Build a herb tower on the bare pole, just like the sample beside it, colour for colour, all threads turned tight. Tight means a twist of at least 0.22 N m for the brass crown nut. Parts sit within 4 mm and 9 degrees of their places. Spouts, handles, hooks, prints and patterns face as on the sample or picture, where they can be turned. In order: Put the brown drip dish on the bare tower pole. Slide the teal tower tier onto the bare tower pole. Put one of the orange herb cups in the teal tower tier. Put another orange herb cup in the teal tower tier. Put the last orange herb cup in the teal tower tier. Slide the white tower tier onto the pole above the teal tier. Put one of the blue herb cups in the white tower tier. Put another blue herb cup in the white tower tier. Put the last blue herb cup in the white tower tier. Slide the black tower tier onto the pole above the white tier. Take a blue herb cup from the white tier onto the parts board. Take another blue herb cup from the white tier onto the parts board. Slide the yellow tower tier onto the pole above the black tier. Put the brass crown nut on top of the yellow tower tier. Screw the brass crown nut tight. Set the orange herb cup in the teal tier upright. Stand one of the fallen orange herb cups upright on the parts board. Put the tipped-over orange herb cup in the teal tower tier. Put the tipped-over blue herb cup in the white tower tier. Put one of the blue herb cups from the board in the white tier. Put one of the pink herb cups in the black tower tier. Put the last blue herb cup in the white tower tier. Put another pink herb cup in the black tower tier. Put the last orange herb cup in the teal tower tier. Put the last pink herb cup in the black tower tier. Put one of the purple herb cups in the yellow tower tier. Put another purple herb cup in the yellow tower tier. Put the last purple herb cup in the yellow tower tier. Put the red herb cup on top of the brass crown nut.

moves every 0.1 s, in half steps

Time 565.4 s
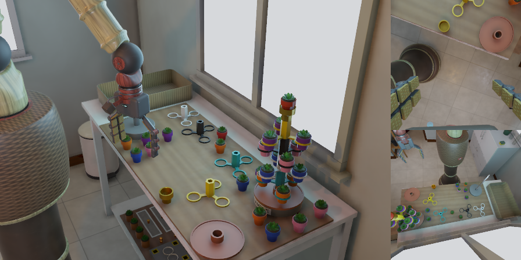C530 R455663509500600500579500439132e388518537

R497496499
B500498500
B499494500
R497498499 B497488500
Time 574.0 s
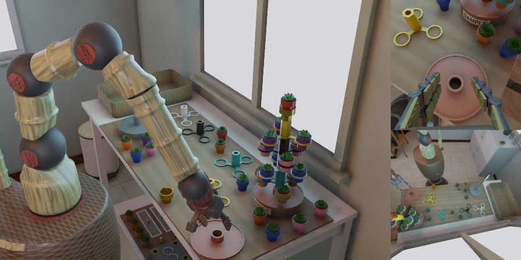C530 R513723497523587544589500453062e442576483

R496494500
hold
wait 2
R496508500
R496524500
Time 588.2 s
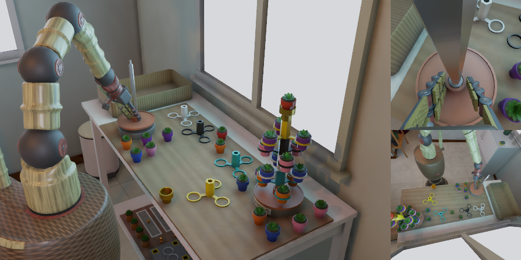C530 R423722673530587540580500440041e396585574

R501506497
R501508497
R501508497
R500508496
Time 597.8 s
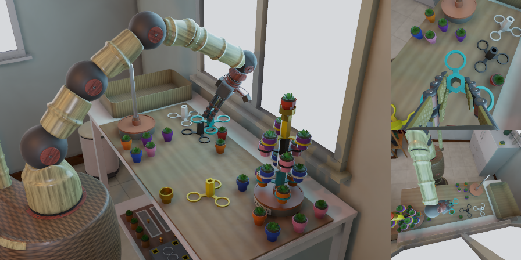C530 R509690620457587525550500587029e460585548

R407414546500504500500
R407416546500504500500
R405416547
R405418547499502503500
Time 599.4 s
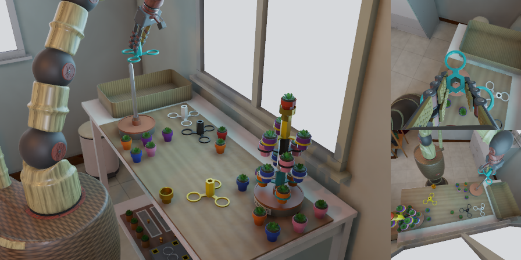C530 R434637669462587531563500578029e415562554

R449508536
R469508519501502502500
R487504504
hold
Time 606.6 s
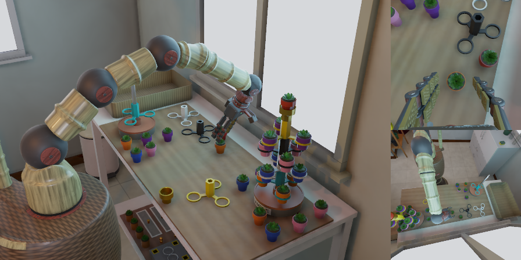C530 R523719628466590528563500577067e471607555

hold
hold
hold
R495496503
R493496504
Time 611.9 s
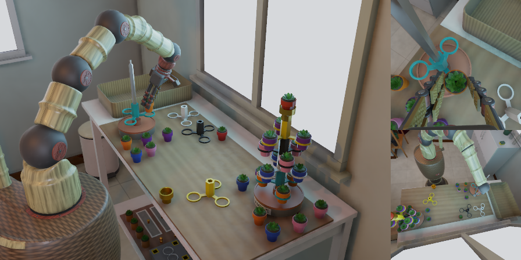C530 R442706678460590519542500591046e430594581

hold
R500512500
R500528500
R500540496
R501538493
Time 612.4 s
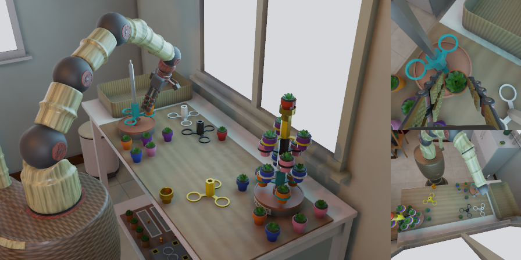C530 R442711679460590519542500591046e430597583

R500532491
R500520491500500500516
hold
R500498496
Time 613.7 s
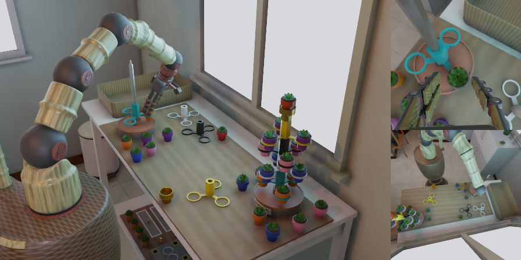C530 R445713675460590520544500590063e432595581

R551462404500518500500
R554474387500522500504
R553486376498524501500
R552494374498524501500
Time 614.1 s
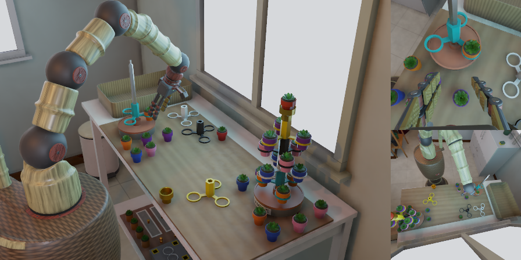C530 R455708653464590526557499582063e434582566

R551498372498524501500
R549498373497524499500
R548494372497522499500
R546492372497520499500
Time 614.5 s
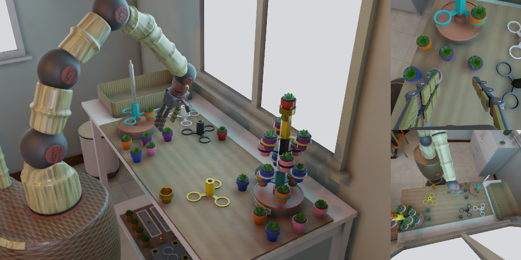C530 R466708628469590531570500571067e436573550

R546490371498518501500
R546490371498518501500
R544486371497518499500
R542484372497516499500
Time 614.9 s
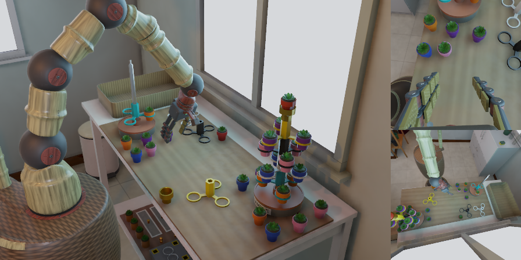C530 R475706602473589535579500561067e437567534

R542482372497516499500
R544484371498516501500
R550486375497518499500
R557490376497518499500
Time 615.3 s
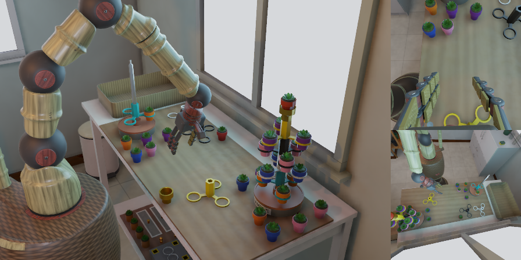C530 R484703576477589539586500551067e437563520

R567494382497522499500
R574498388498524501500
R582504395497526499500
R591508400497528499500
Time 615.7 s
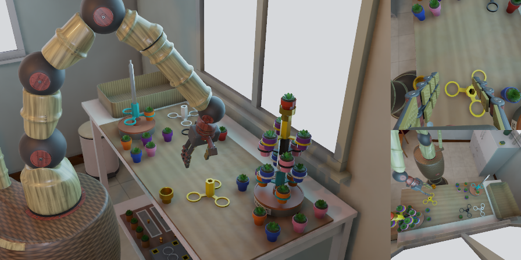C530 R499703553484589542593500537067e442564510

R598514409497532499500
R602518417499534498500
R606522426499534498500
R610524428497536499500
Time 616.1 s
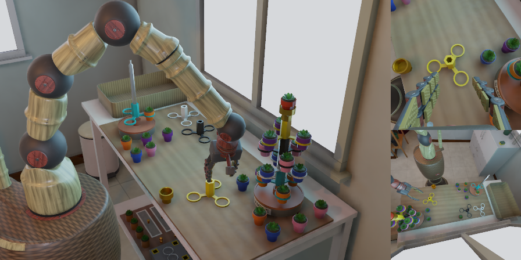C530 R520707536493589544599500515067e452570502

R610528430496536497500
R607532432498534496500
R596536437499530498500
R580536445499524498500
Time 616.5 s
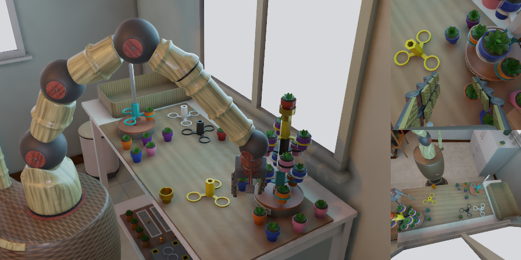C530 R541714523503590544600501492067e463579495

R552532461499516498500
R529522477498508496500
R511512490
hold
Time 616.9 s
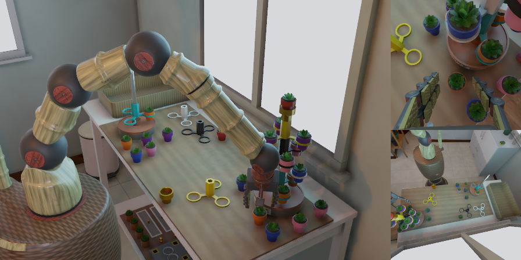C530 R549719517507590543599500484067e468585492

hold
hold
hold
hold
R496496502
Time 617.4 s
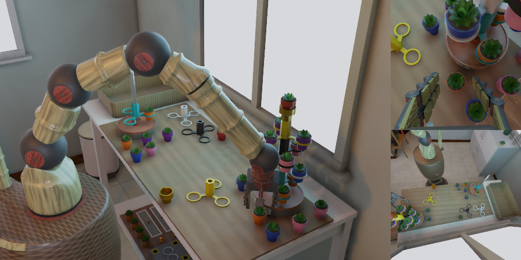C530 R549719517507590543599499484067e468585492

R495496503
R495496503
hold
hold
hold
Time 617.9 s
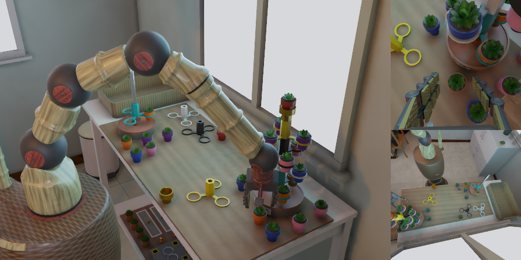C530 R549719517507590543599499484067e468585493

R497508499
R497520499
R497540499501500502500
R500548500501502502493
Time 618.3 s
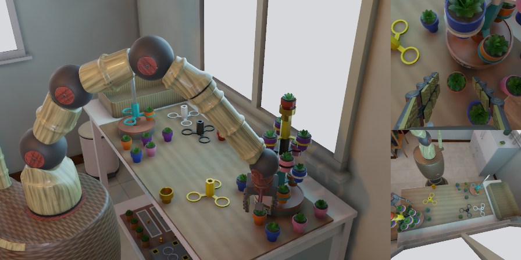C530 R549725517507590543599500484067e470587492

R499544498
R500528500
R497510499
hold
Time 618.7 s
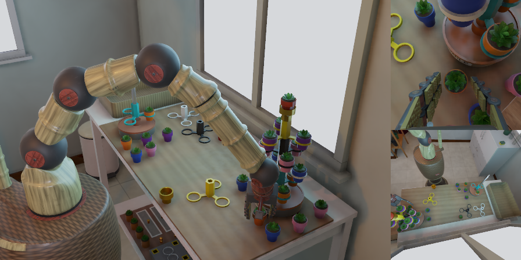C530 R549731517507590543599501484060e474592492

hold
R497496499500500500485
hold
hold
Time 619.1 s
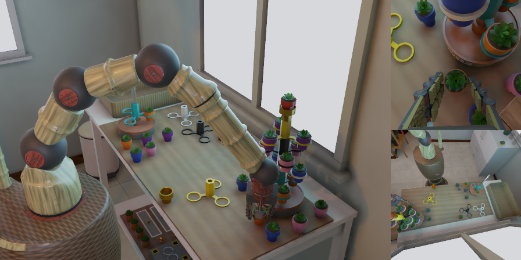C530 R549731517507590543599501484047e474592492

hold
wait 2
R495484503500500500497
R489470510
R475452526499504498500
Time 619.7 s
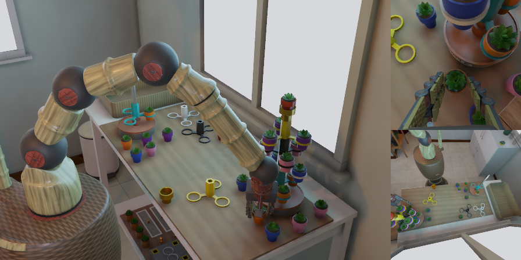C530 R549729518507590543599501483047e472590492

R455440544497508499500
R436432565498512501500
R423434580496514502500
R415442586496514502500
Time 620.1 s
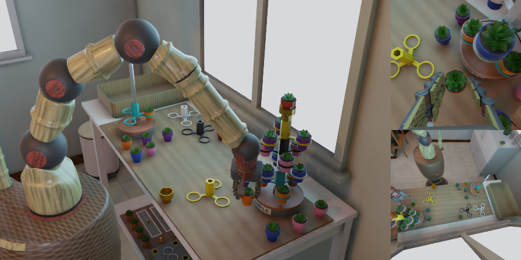C530 R537717530510591541597500476047e460577500

R414446589496514502500
R413452590499514503500
R414456592499514503500
R412462592499516503500
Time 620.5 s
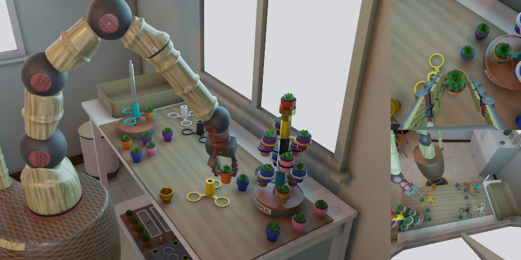C530 R522709546513592538594500467047e443566509

R413466594499516503500
R411470595499514503500
R412474597499514503500
R410480598501514502500
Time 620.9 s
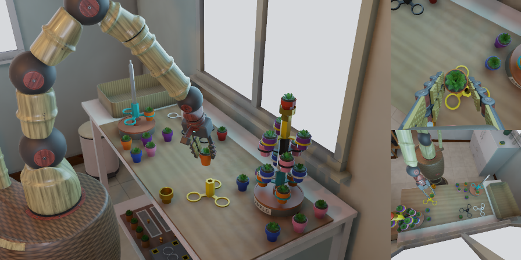C530 R502702567517592534589500455047e428559516

R410486598501514502500
R412488597503514501500
R412490597503514501500
R416492592503514501500
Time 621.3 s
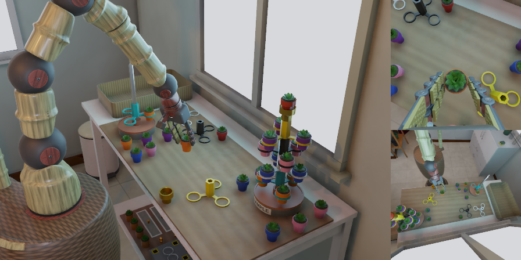C530 R484701587521592532584500446047e419555524

R422492587501512502500
R431494578501510502500
R438494573503508501500
R440496568503508501500
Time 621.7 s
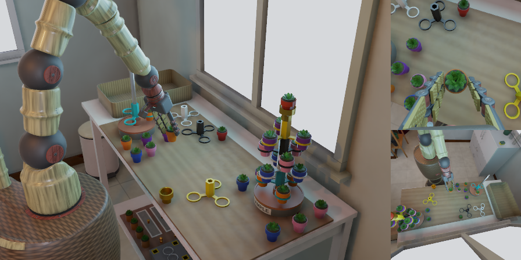C530 R469700604523592531579500439047e415553532

R436496569503510501500
R429496577503510501500
R422498585504510498500
R415500591504510498500
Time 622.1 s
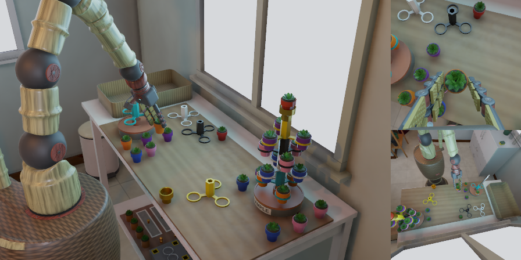C530 R455700620526592530575500434047e408555539

R413500594504510498500
R412502597504510500500
R413504594504510500500
R413508594504508500500
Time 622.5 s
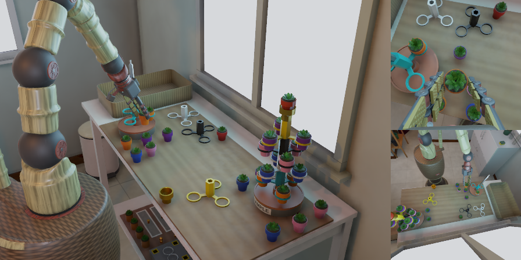C530 R437701640530591529570500429047e401561550

R417512590504508498500
R427518578504506498500
R441520562
R462516541
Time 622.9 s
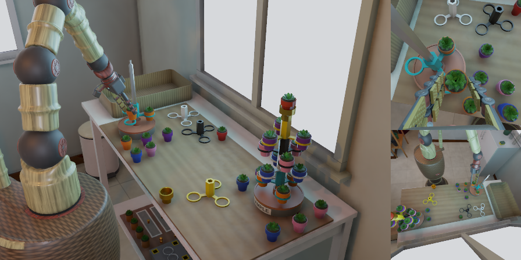C530 R422705657533590529567500426047e394568562

R479510521503500501500
hold
R499498498
hold
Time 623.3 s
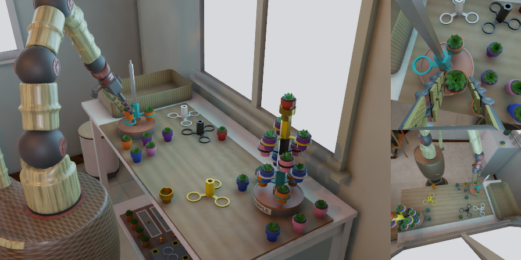C530 R419706660532590530567501426047e393570564

R501496497501500502500
hold
hold
R500512496
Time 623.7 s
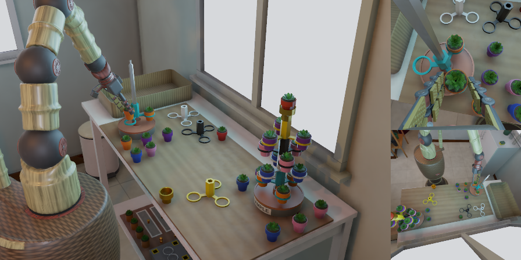C530 R419706660532590530567501425047e393570564

R501528493
R501542493
R500540496
R498530496
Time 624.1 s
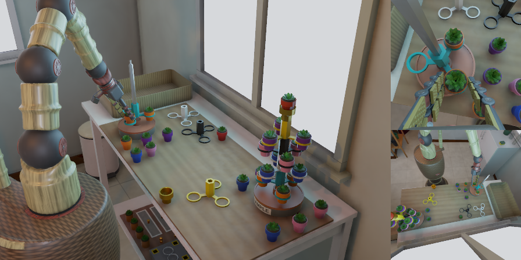C530 R419714659532590530567501426047e393574568

R496518497502500499516
R499504498
R501500497500500500500
hold
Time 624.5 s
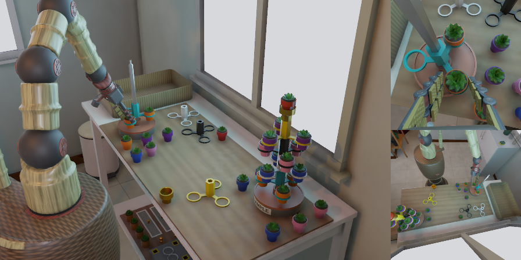C530 R419717660532590530567501425053e393576569

hold
hold
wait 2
R498496496
hold
